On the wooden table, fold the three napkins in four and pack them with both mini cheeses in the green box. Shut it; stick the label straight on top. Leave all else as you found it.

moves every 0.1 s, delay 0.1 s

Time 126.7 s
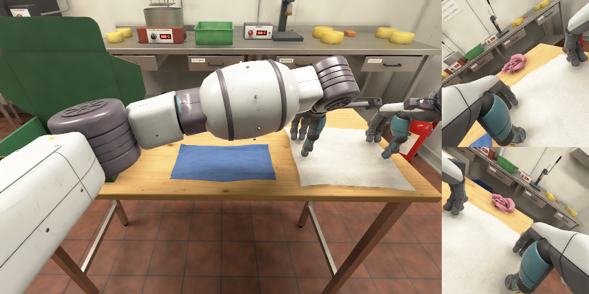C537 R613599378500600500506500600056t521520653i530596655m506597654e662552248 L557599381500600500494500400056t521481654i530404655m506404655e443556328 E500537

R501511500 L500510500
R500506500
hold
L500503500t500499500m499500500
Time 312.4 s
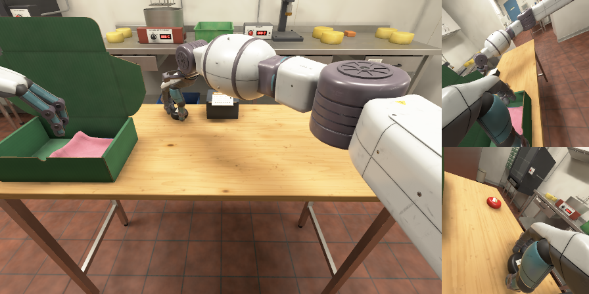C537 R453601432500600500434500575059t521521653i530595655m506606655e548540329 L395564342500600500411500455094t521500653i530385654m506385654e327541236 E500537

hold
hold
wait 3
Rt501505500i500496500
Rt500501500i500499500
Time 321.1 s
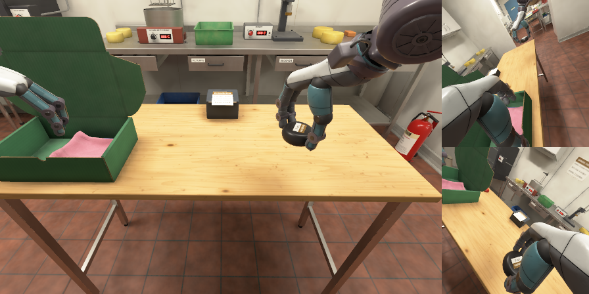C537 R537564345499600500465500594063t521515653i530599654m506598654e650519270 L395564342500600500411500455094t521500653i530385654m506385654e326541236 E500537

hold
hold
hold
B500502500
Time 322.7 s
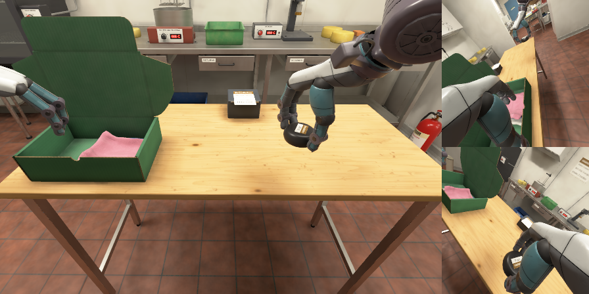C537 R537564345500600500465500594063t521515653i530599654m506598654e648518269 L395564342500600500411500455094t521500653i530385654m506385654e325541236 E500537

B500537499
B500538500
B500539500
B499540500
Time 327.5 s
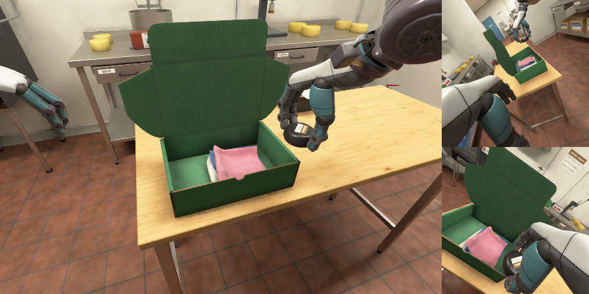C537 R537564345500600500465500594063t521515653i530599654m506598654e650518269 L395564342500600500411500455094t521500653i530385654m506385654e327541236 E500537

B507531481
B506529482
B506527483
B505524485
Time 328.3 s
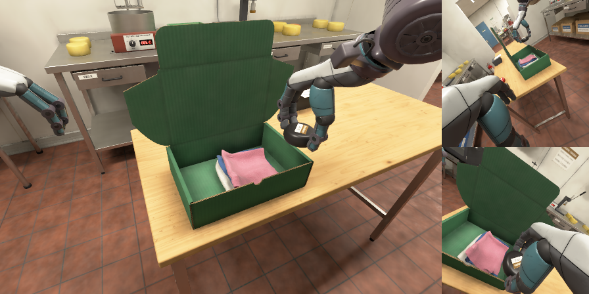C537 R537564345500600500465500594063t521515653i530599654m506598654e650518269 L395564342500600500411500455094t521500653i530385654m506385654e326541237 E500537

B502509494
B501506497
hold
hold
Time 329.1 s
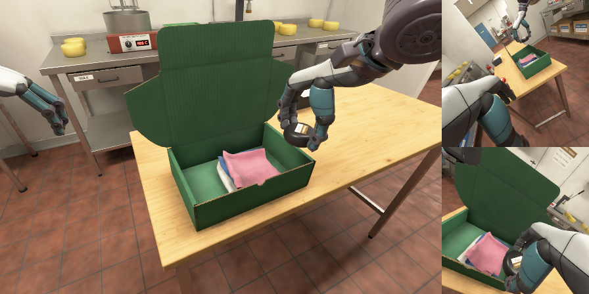C537 R537564345500600500465500594063t521515653i530599654m506598654e650518269 L395564342500600500411500455094t521500653i530385654m506385654e326541236 E500537

R496500500 L502500504
R492500500 L504500508
R487500500500499500500 L506500513
R484500500 L507501516
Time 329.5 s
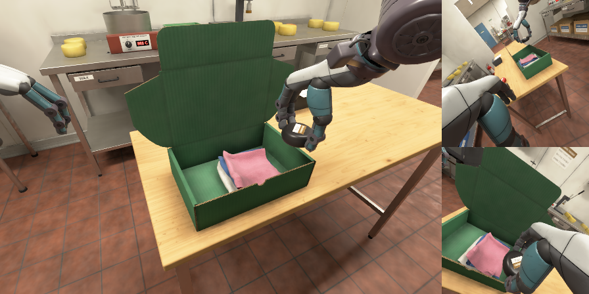C537 R535564345500600500465500594063t521515653i530599654m506598654e649517272 L396564345500600500411500455094t521500653i530385654m506385654e327541240 E500537

R480500499500499500500 L509501520
R477500499500499500500 L511501523
R474500499e484490519 L514502527
R472500500500499500500e483490520 L516503530500501500500
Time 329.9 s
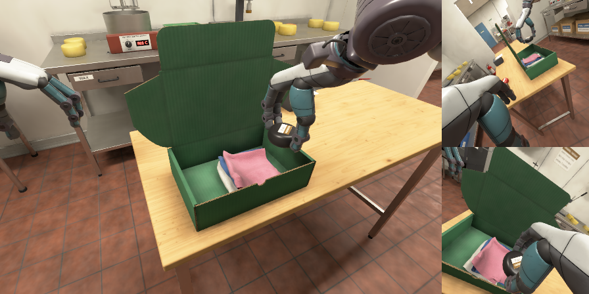C537 R526564344500600500464500593063t521515653i530599654m506598654e643514279 L400564354500600500411500455094t521500653i530385654m506385654e331542250 E500537

R470500499500498500500e480492522 L517503532
R470501499500498500500e480491521 L519503532
R472501499500498500500 L521503530
R474501498 L522503528
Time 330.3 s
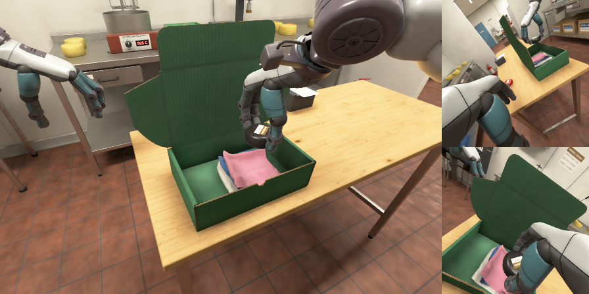C537 R515565344500600500462500592063t521515653i530599654m506598654e636511286 L407566366500600499410500456094t521500653i530385654m506385654e336543261 E500537

R476501498501498501500 L524504526e515498526
R478501499 L525504524e516498526
R481501499500499500500 L527504522501501500500e516501524
R482502498500499500500 L528505520
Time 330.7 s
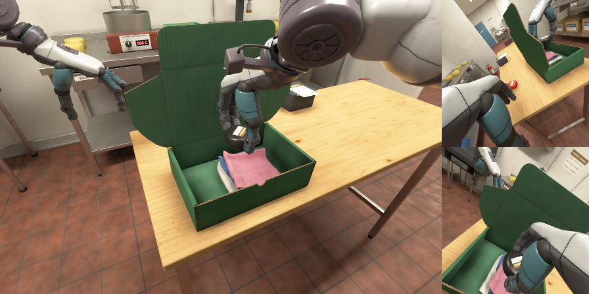C537 R504565344500600500460500592063t521515653i530599654m506598654e628510293 L416567377500600499410499456094t521500653i530385654m506385654e343543274 E500537

R483503498500499500500 L528506519501500500500
R484504499 L529506518
R485505499500499500500 L529507517
R486506498e488498508 L530508517e518501520
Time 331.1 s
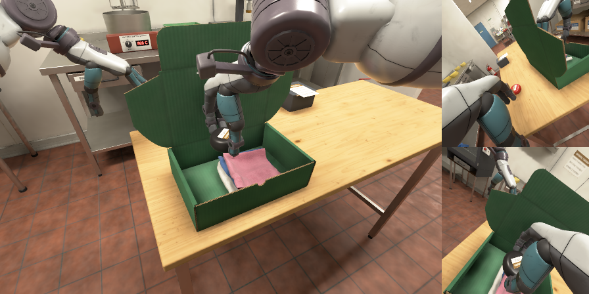C537 R497567343500600500459500591063t521515653i530599654m506598654e622509299 L429570386500600499410500456094t521500653i530385654m506385654e350544284 E500537

R486507498e488498508 L530510518e518500519
R486508499e488500509 L531510518
R488509499500499501500e490504508 L531510518
R489509499e491503507 L531511517
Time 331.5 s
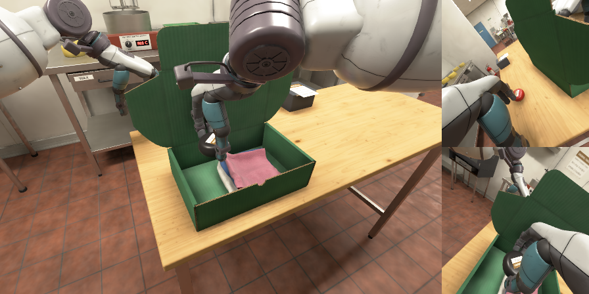C537 R491570342500600500458500591063t521515653i530599654m506598654e617508303 L442574394500600499410500456094t521500653i530385654m506385654e359545294 E500537

R491509499 L530511516
R492509498 L529511515
R494509498500499500500 L526510514
R496509499 L523509511
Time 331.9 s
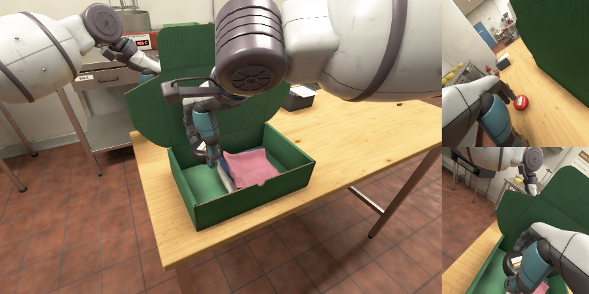C537 R487574342500600500457500590063t521515653i530599654m506598654e613510306 L454579401500600499410500456094t521500653i530385654m506385654e368547302 E500537

R497507500 L519507509
R498505500 L516506508
R498504499 L513504506
R499503499 L509504504
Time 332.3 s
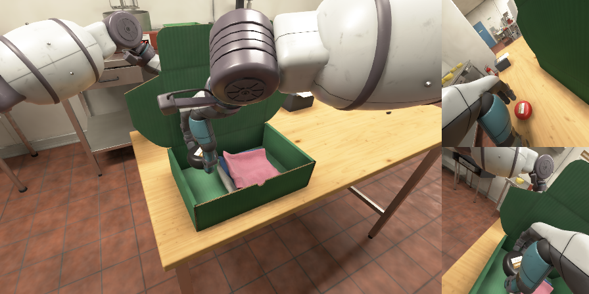C537 R485577342500600500457500590063t521515653i530599654m506598654e612512307 L463582405500600500410500456094t521500653i530385654m506385654e375548307 E500537

L505502502
R500500500
R500500500
hold
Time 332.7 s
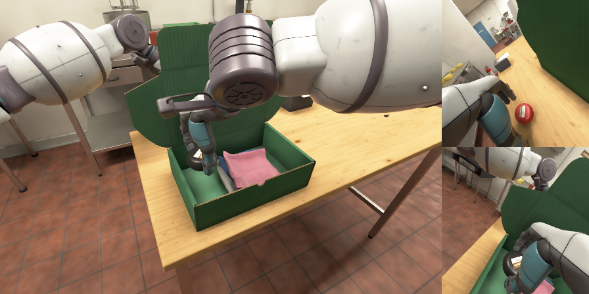C537 R485578342500600500457500590063t521515653i530599654m506598654e612512307 L466583406500600500410500456094t521500653i530385654m506385654e377549308 E500537

R500500500 L500500500
R500502500 L502501501
R500505500 L505503501e502497502
R500508500 L507505501
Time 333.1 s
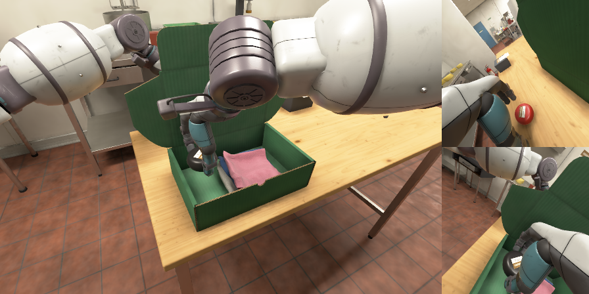C537 R485579342500600500457500590063t521515653i530599654m506598654e612513307 L466583407500600500410500456094t521500653i530385654m506385654e377549308 E500537

R500510501 L508506502
R499512501e498503502 L510508502
R499514501 L511510502
R499516501 L510512502
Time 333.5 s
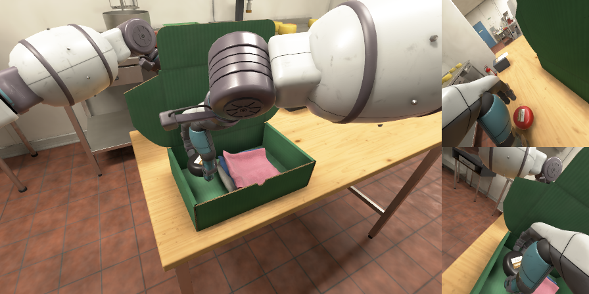C537 R485584342500600500456500590063t521515653i530599654m506598654e611515308 L471587407500600500410500456094t521500653i530385654m506385654e380549310 E500537

R500518501 L507513502
R500519502 L504515501
R500519502e498509503 L502515501
R499517501 L501515500
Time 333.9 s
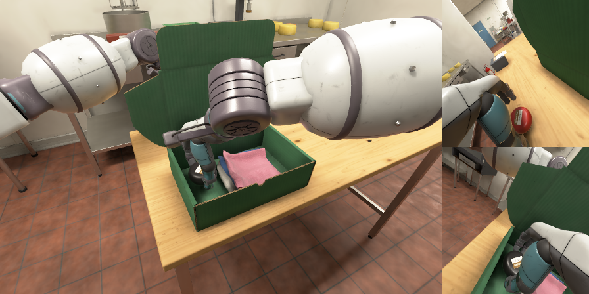C537 R485591342500600500457500590063t521515653i530599654m506598654e611519310 L473592408500600500410500456094t521500653i530385654m506385654e381551311 E500537

R499515500 L500513500
R500514500 L500512499
R500511501 L500510500
R500508501 L500508500
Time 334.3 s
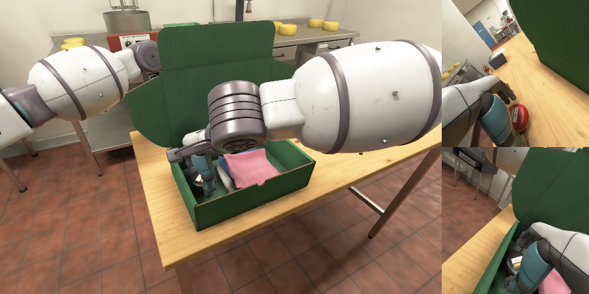C537 R484598343500600500456500590063t521515653i530599654m506598654e610523311 L473598408500600500410500456094t521500653i530385654m506385654e381555310 E500537

R500505501 L500506500
R500502500
hold
R500501500
hold
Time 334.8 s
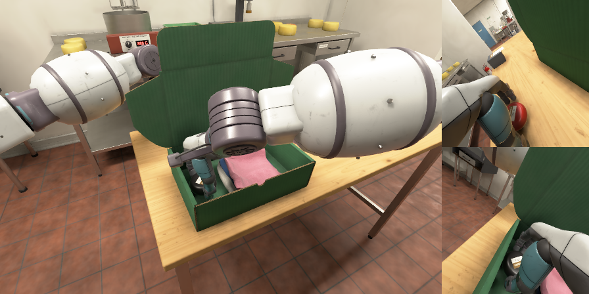C537 R484600343500600500456500590063t521515653i530599654m506598654e610525311 L473600408500600500410500456094t521500653i530385654m506385654e381556310 E500537

Rt501508500i499496500m501497500 Lt500497500i500503500m500502500
Rt500503500i500499500m500499500 Lt500494500i500506500m500505500
Rt500499500i500501500m500501500 Lt500494500i500506500m500505500
R500502500 Lt500494500i500506500m500505500
Rt500499500i500501500m500501500 Lt500494500i500506500m500505500
Rt500499500i500501500m500501500 Lt500495500i500506500m500505500
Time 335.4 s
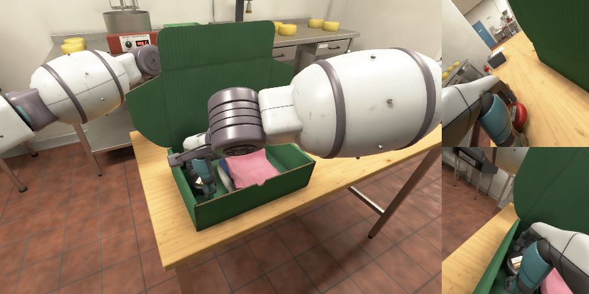C537 R484600343500600500457500590066t521514653i530600654m506600654e610525311 L473600408500600500410500456081t522493653i530392654m506391654e381556310 E500537

Rt500497500i500503500m500503500 Lt500495500i500506500m500505500
Rt500496500i500504500m500504500 Lt500495500i500506500m500505500
Rt500497500m500504500 Lt500495500i500505500m500505500
Rt500499500 Lt500496500i500505500m500505500
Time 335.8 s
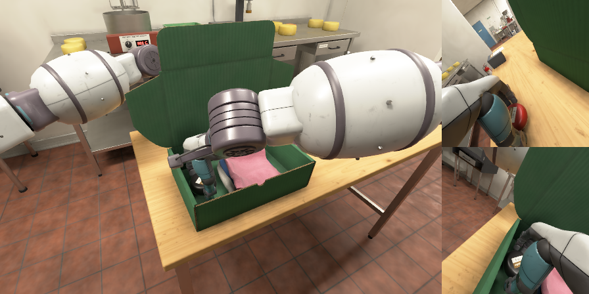C537 R484600343500600500456500590071t521511653i530603655m506602654e610525311 L473600408500600500410500456070t522488653i530399654m506396654e381556310 E500537

Lt500496500i500500501m500505500
Lt500501500m500505500
Lt500498500i500502500m499500500
Lt500494500i500505499m500501500
Rm500501500 Lt500489500i500507499
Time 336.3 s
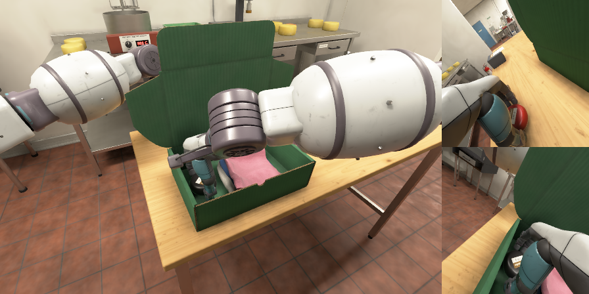C537 R484600343500600500457500590074t521510653i530604654m506604654e610525311 L473600408500600500410500456064t522486653i530402655m505400655e381556310 E500537

Lm500502499
Lt500490499i500507499m500504499
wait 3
R500499500
R500497500
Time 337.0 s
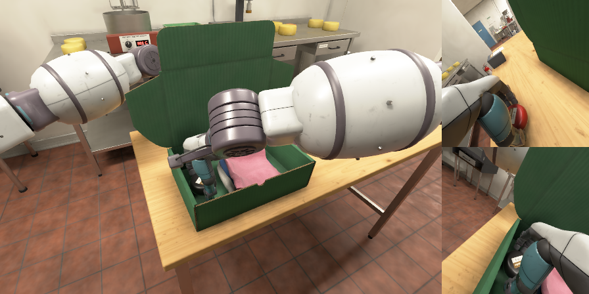C537 R484600343500600500457500590074t521510653i530604654m506605654e610525311 L473600408500600500410500456062t521484653i530403654m506401654e381556310 E500537

R500494500
R500491500e499491499 Le500501500
R500488500
R500486499m501501500
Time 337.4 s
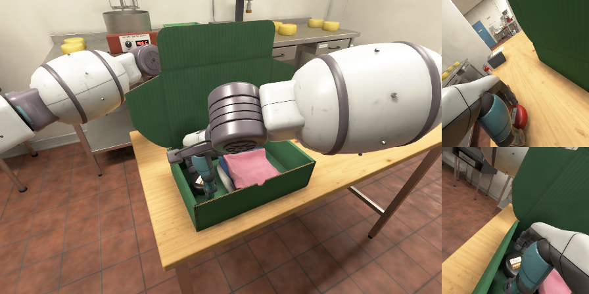C537 R484597343500600500457500590074t521510653i530604654m506605654e610523311 L473600408500600500410500456062t521484653i530403654m506401654e381556310 E500537

R500487499
R500487500
R500488500t501501500m499500500
R500490500m499499500
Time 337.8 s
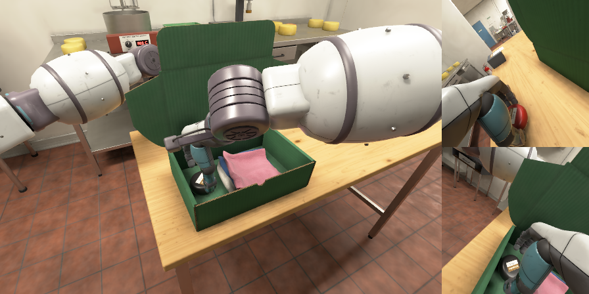C537 R484591343500600500457500590074t521510653i530604654m506606654e611520310 L473600408500600500410500456062t521484653i530403654m506401654e381556310 E500537

R500493500
R500496500
hold
hold
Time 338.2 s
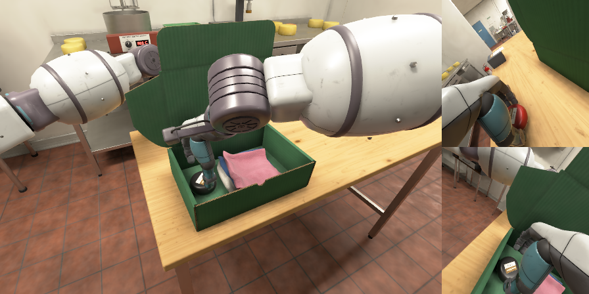C537 R484589343500600500457500590073t522511653i530604654m506605654e611519310 L473600408500600500410500456062t521484653i530403654m506401654e381556310 E500537

hold
Rt500503500i500496500m500497500 L499496500
R500499499499500499500t500505500i500495500m500495500 L499492500e499492501
R501498498498500499500i500495500m500495500e498492499 L499488500
R501497498498500499500t500504500i500495500m500495500e498492499 L498485500
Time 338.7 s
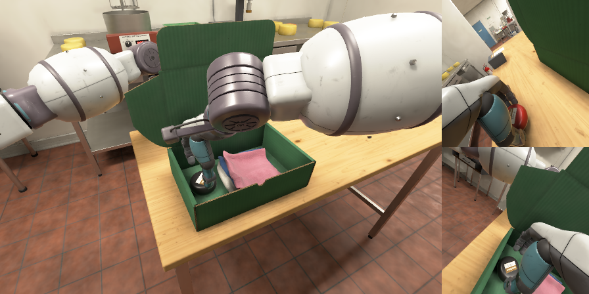C537 R484588342500600499456501590066t522514653i530601654m506601654e611518309 L473598408500600500410500456062t521484653i530403654m506401654e381555310 E500537

R501497498497500499500t500504500i500495500m500495500e498497500 L497482499
R501498498497500498500t500504500i500495500m500495500 L497478499
R502499497497500498500t500504500i500495500m500495500 L495479498
R502499496497500498500t500504500i500495500m500495500 L494480498
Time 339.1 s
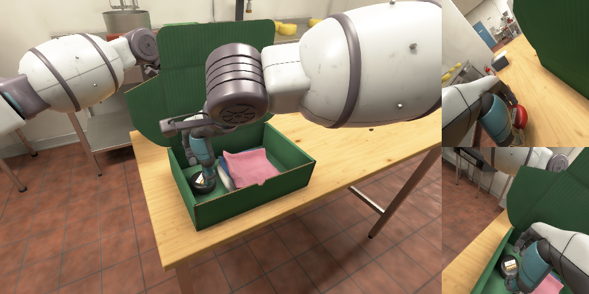C537 R485587341503600495457506590056t522519653i530595655m506595654e610516309 L472590408500600500410500456062t521484653i530403654m506401654e380551310 E500537

R502499496497500499500t500504500i500495500m500495500 L492481497
R501499496496500499500t500504500i500495500m500495500 L491483495
R502499496496500498500t499504500i500495500m500495500 L487484493
R502500495497500498500t499505500i500495500m500495500 L482485491
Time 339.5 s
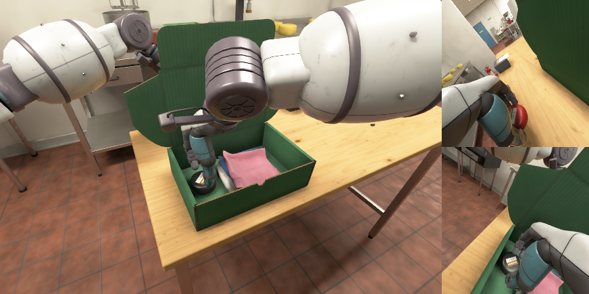C537 R486587339505599489457512589044t522524653i530588655m506588654e609515309 L467581405500600500410500456062t521484653i530403654m506401654e377547308 E500537

R502500494497500498500t500505500i500495500m500495500 L478485489e483493488
R503500494497500498500t500505500i500495500m500495500 L476486488e481492486
R503500494497500498500t500505500i500495500m500495500 L472487486e479492485
R503501494496500499500t500505500i500495500m500495500 L470489484
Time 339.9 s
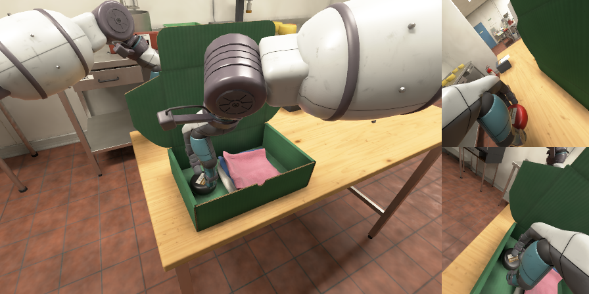C537 R487587337507599486457516589033t521529653i530582655m506583654e609514310 L458576401500600500410500456062t521484653i530403654m506401654e371546304 E500537

R503501494496500499500t500505500i500495500m500495500 L468488483
R503501493497500498500t500505500i500495500m500495500 L467489483
R503501493497500498500t500505500i500495500m500495500 L466491482t501490500i499506500
R502501494497500499500t500506500i500495500m500495500 L466492482
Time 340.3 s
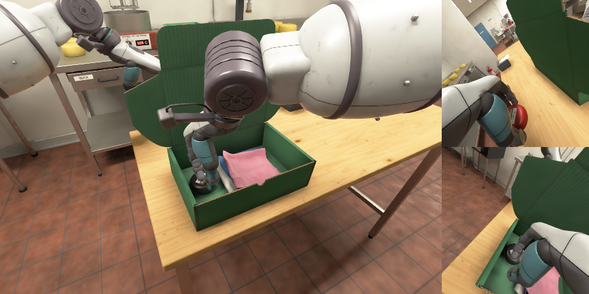C537 R489587334510598481458522588022t522534654i530576655m506577655e610514309 L444571394500600501410500456062t521484653i530403654m506401654e361544296 E500537

R502501496498500499500t500506500i500495500m500495500 L466492482e479496478
R502501497t500506500i500495500m500495500 L467493482e479496476
R501503498t500506500i500495500m500495500 L468493482e482497479
R500507499t500506500i500494500m500495500 L470495483e483498479
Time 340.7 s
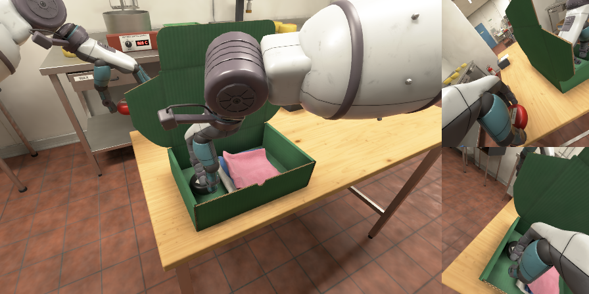C537 R490588332511597478458524587007t522542654i530569655m506570655e610515309 L428568385500600501410500456062t522484654i529402655m506401654e349544283 E500537

R500511500t500506500i500495500m500495500e497504502 L473496484499499500500
R500514501t500506500e498504502 L475496485499498500500
R500516501t500506500e499505502 L477496483500495500500
R500516500t500504499i500497499m500498499e500507502 L479497480500493500500
